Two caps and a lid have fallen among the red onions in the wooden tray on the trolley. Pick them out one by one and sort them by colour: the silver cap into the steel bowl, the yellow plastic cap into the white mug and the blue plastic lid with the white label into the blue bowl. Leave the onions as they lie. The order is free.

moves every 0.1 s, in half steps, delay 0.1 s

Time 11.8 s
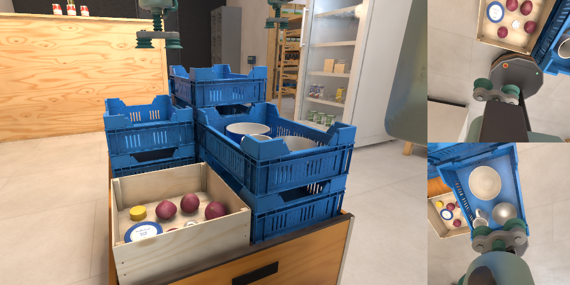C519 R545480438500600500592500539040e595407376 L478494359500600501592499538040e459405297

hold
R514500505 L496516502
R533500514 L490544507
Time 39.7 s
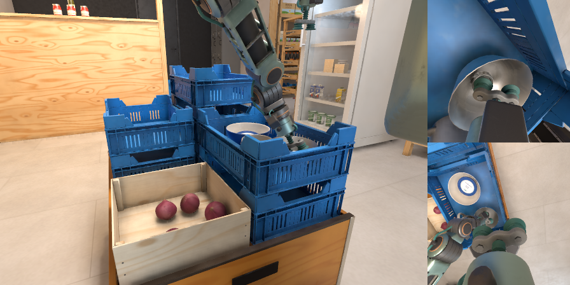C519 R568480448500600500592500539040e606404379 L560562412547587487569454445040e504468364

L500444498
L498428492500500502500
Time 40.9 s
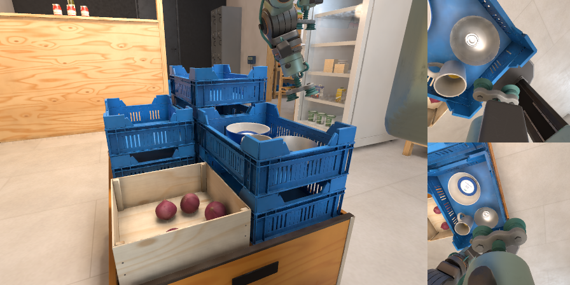C519 R568480448500600500592500539040e606404379 L557522401536593490574465443040e497430353

hold
hold
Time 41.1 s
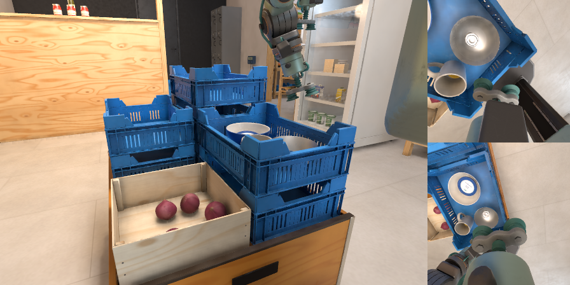C519 R568480448500600500592500539040e606404379 L557522401536593490574465443040e497430353

hold
hold
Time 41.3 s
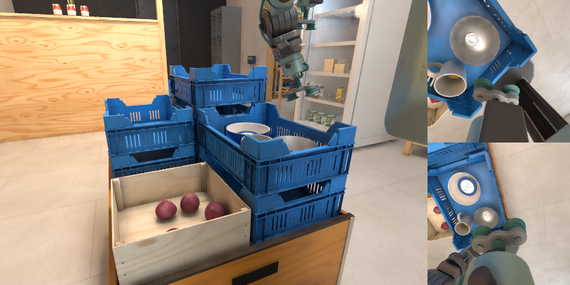C519 R568480448500600500592500539040e606404379 L557522401536593490574465443040e497430353

hold
hold
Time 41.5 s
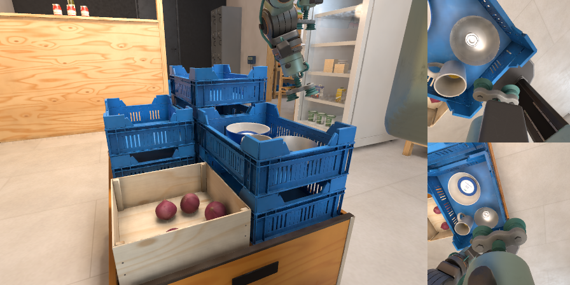C519 R568480448500600500592500539040e606404379 L557522401536593490574465443040e497430353

hold
hold
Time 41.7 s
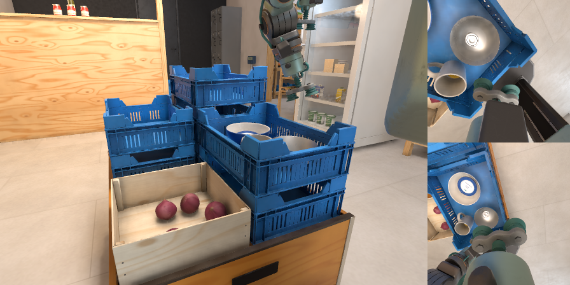C519 R568480448500600500592500539040e606404379 L557522401536593490574465443040e497430353

done
